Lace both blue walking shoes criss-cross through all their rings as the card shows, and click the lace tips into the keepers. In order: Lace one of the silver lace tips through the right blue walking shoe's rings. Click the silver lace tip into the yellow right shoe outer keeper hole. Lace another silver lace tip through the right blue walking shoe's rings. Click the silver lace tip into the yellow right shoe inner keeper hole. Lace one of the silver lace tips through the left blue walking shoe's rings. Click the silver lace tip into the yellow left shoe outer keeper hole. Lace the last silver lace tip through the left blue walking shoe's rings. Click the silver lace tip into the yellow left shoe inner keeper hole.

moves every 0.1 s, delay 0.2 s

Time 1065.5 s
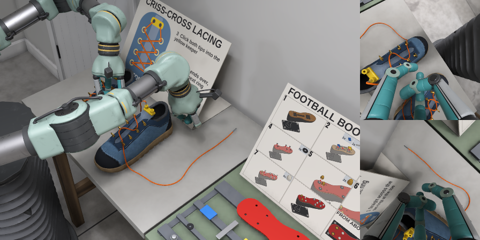C544 R505716477526594521443533425018t500524615i511507647m488507647e436663418 L443709484493588453422466448022t500472602i512493647m488493647e403664566

R500499483500503500500 L501498490500503500500t500500499 B501499511
R499499482500503500500 L501499488500503500500t500500498 B501500512
R499498481500503500500 L501499487500503500500 B501499513
R500499478500503500500 L501499486500504500500 B501499515
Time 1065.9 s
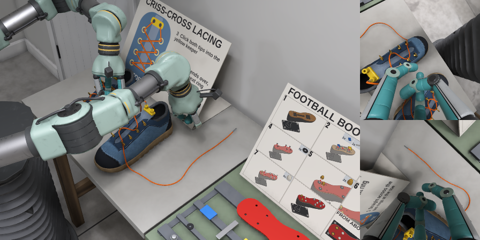C544 R505716478526594521443533425018t500524615i511507647m488507647e438662416 L443708484493588453422466448022t500472602i512493647m488493647e402664565

R500499475500504500500 L502499485500504500500t500500501 B501499517
R500499473500504500500 L502499483500504500500t500500502 B501499518
R500498472500505500500 L502499483500504500500 B502499519
R500498471500505500500 L502498481500505499500 B502499520
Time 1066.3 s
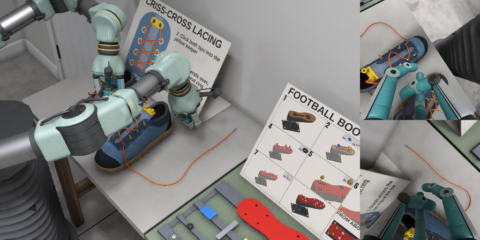C544 R505716478526594521444533424018t500524615i511507647m488507647e441661414 L443708484493588453422466447022t500472601i512493647m488493647e401664565

R501499470500505500500 L503498481500505499500 B502499521
R501499468500505500500 L503499480500506500500t500500499 B501499522
R501499467500506500500 L503499479500506500500t500500498 B502498523
R500498466500506500500 L503499478500506500500 B502498523
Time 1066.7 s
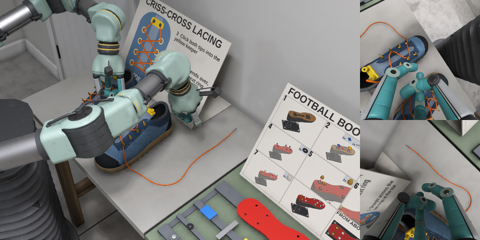C544 R505716479526594522444533424018t500524615i511507647m488507647e445660411 L443708485494588453422466447022t500472602i512493647m488493647e399663564

R501499465500506500500 L504499477500506500500 B502499524
R501499464500506500500 L504499478500506500500t500500501 B502499524
R500498465500506500500 L502499478500506500500 B502498525
R501498464500506500500 L503499477500506500500t500500502 B502498525
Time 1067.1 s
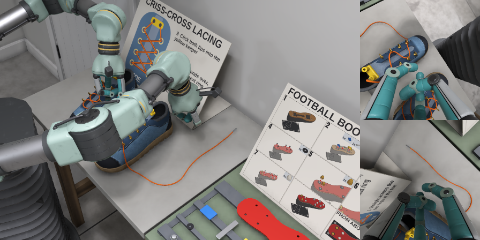C544 R505716479526594522444533424018t500524615i511507647m488507647e449658408 L443708485494588453422466447022t500472600i512493647m488493647e397663562

R501499463500506500500 L503499476500506500500t500500501 B502499525
R501499464500506500500 L503499477500506500500 B502499525
R501499465500506500500 L503499478500506499500 B501499525
R501499465500506500500 L503498478500506499500t500500499 B501498524
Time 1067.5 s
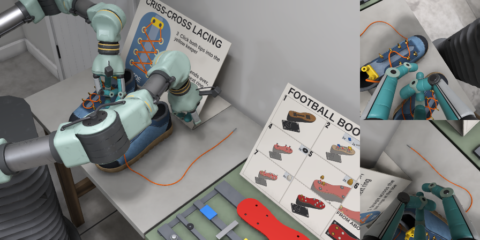C544 R505716479526594522444533424018t500524615i511507647m488507647e454657405 L443708485494588453422466447022t500472602i512493647m488493647e394663560

R501498465500506500500 L503498478500506499500t500500498 B502498523
R501498466500506500500 L503498478500506500500 B502498523
R502499467500506500500 L503499480500506500500 B502499523
R501499469499506500500 L502499481500505500500t500500501 B502499522
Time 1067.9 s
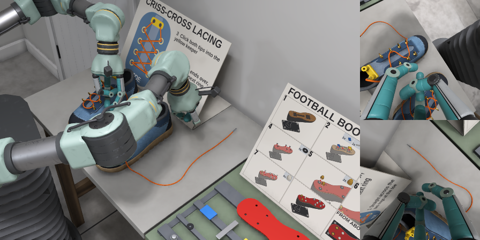C544 R504716480526594522445534424018t500524615i511507647m488507647e457657403 L443708485494588453422466447022t500472601i512493647m488493647e392662557

R500498470499506500500 L502499482500505500500t500500502 B502499521
R500498472500505500500 L502499483500505500500 B501499520
R501498473500505500500 L502499483500505500500 B501499518
R501498475500504500500 L501499484500504499500 B501499517
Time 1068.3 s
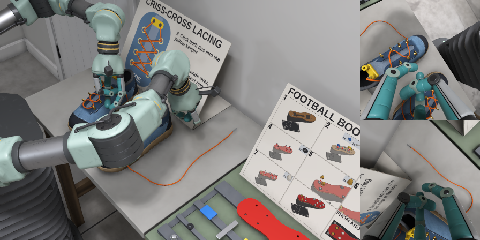C544 R505716480526594522444533424018t500524615i511507647m488507647e461657402 L443708485494588453423466446022t500471602i512493647m488493647e390662555

R500499477500504500500 L501499485500504499500t500500499 B501499516
R500499479500504500500 L501499487500504500500t500501498 B501499515
R500499481 L501498488 B501499513
R500498483500503500500 L501498489500503500500 B501499511
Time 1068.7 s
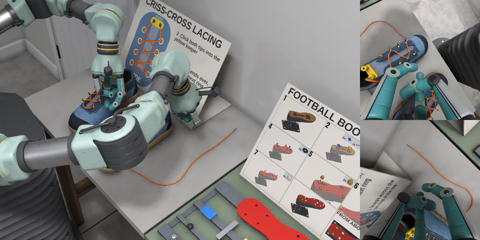C544 R505716480526594522444534424018t500524615i511507647m488507647e463657401 L443708485494588453422467447022t500472602i512493647m488493647e389662553

R500498485 L501499491t500500501 B501499510
R499498488499502500500 L500499492500502500500 B501500508
R499499490499502500500 L500499495500502500500t500499502 B501500506
R499499493 L499499496 B500500505
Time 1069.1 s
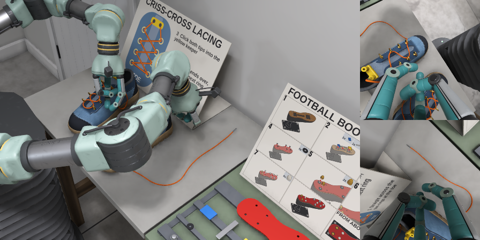C544 R505716479526594522445534424018t500524615i511507647m488507647e465657400 L443708485494588453423466447021t500472601i512493647m488493647e388662552

R499498495500501500500
R499498497
L498498499t500500499
Lt500500498
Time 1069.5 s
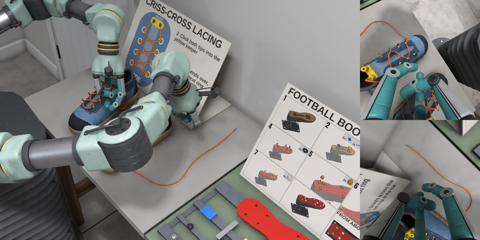C544 R505716479526594522444533424018t500524615i511507647m488507647e466657400 L443709485494588453422466447022t500472603i512493647m488493647e388662551

hold
hold
Lt500500501
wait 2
Lt500500501
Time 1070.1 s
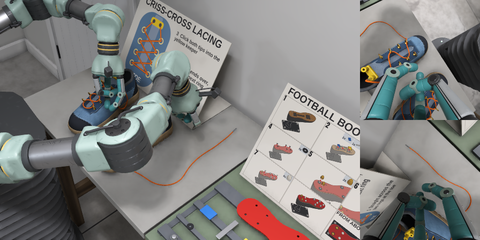C544 R505716479526594522444533424018t500524615i511507647m488507647e466657399 L443708485494588453422466447022t500471602i512493647m488493647e388662551

hold
Lt500501499
Lt500501498
hold
R499499500
R504500502501501500500
R511503504502501500500 Lt500499501
R523508508505503500500 Lt500499502
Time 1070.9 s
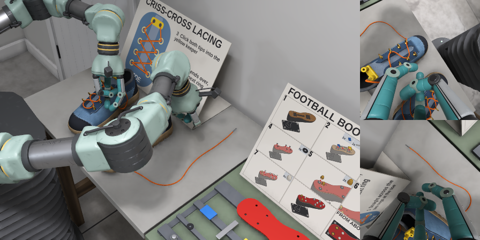C544 R505716479526594522444533424018t500524615i511507647m488507647e466657399 L443708485494588453422466447021t500472601i512493647m488493647e388662551

R534514511507504499500
R544520514508505499500
R548525516507504499500
R545527516506503499500 Lt500500499
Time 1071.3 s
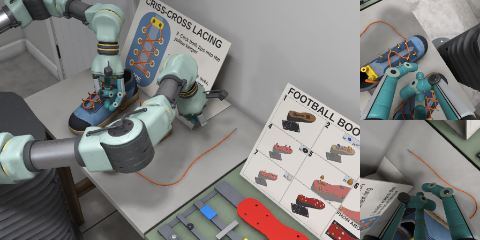C544 R510718480526593524442535426018t500524615i511507647m488507647e467660402 L443708485494588453422466447022t500472602i512493647m488493647e388662551

R538526516504502499500 Lt500501498
R528521512
R520516509
R512510505 Lt500500501
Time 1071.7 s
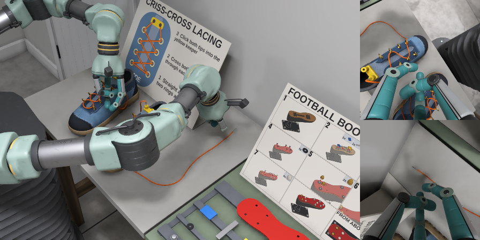C544 R525726485528591530439541432018t500524615i511507647m488507647e469669410 L443708485494588453422466447022t500471602i512493647m488493647e388662551

R506506504
Lt500499502
R500500501
hold
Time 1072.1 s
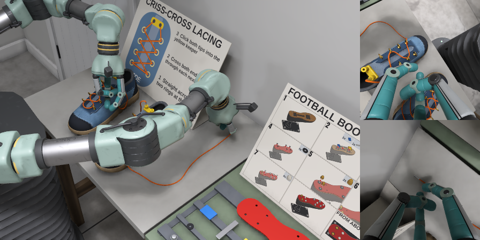C544 R532732488528591531439542433018t500524615i511507647m488507647e470673416 L443708485494588453422466447021t500472601i512493647m488493647e388662551

hold
Lt500500499
Lt500501498
hold
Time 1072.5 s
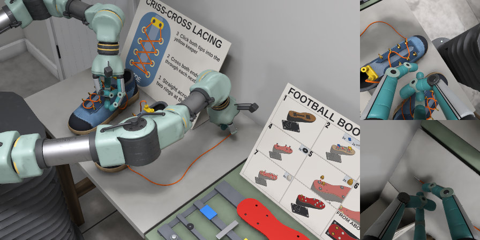C544 R533733489529591531439542433018t500524615i511507647m488507647e470673417 L443708485494588453422466447022t500471603i512493647m488493647e388662551

hold
Lt500500501
hold
R497498501
R497498502
hold
Lt500500499
